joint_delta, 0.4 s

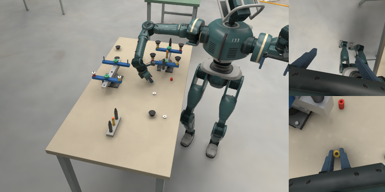R joints 78 80 -99 96 109 -89 50, 314 -403 17, -40 29 -87, 59 80 0, 17. L joints 3 123 29 120 -45 97 -139, 289 300 344, 0 0 -100, 0 -100 0, 110. Torso joints 407. Base. Camera 1501 198 1065, -65 -36 -67, -49 87 1

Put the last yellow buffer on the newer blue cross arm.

R536557543489537446560483
